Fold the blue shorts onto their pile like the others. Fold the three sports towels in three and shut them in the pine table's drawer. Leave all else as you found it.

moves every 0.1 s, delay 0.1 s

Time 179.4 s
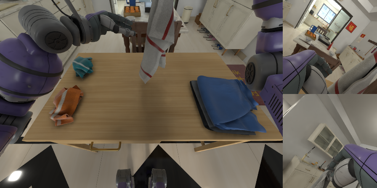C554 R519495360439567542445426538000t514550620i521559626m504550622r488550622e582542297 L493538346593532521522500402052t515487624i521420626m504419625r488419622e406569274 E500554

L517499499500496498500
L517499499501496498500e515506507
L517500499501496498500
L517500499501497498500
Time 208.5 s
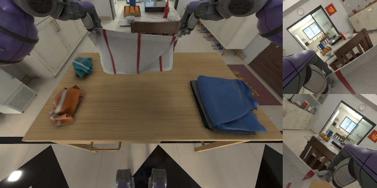C554 R544548360494594534484466593000t514552620i521557626m504550623r488550622e610525276 L458548360506594534484534407000t516454621i522443625m503445624r488449622e398545279 E500554

hold
hold
hold
hold
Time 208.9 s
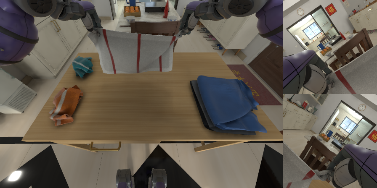C554 R544548360494594534484466593000t514552620i521557626m504550623r488550622e610525276 L458548360506594534484534407000t516454621i522443625m503445624r488449622e398545279 E500554

hold
hold
hold
hold
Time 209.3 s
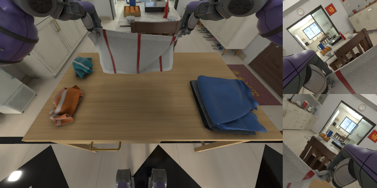C554 R544548360494594534484466593000t514552620i521557626m504550623r488550622e610525276 L458548360506594534484534407000t516454621i522443625m503445624r488449622e398545279 E500554

hold
hold
hold
hold
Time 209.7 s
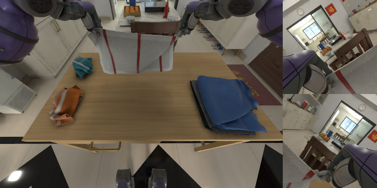C554 R544548360494594534484466593000t514552620i521557626m504550623r488550622e610525276 L458548360506594534484534407000t516454621i522443625m503445624r488449622e398545279 E500554

hold
hold
hold
hold
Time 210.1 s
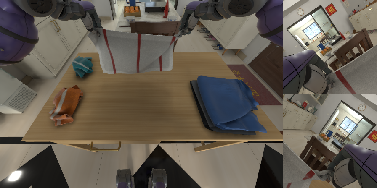C554 R544548360494594534484466593000t514552620i521557626m504550623r488550622e610525276 L458548360506594534484534407000t516454621i522443625m503445624r488449622e398545279 E500554

hold
hold
hold
hold
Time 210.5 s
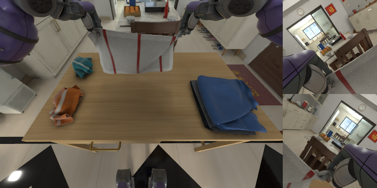C554 R544548360494594534484466593000t514552620i521557626m504550623r488550622e610525276 L458548360506594534484534407000t516454621i522443625m503445624r488449622e398545279 E500554

hold
hold
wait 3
R509500507500499500500 L508500507
R520501515 L517501515
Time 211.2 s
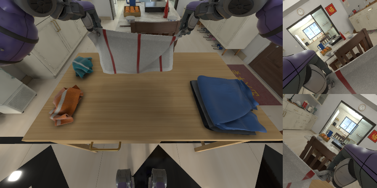C554 R544548360494594534484466593000t514552620i521557626m504550623r488550622e610525276 L458548360506594534484534407000t516454621i522443625m503445624r488449622e398545279 E500554

R531504522499499500500 L527504521499500501500
R535507523499499500500 L531508522499501501500e527500522
R532510519499498500500 L529510519e524501518
R527512514 L524512514500501500500e518503512
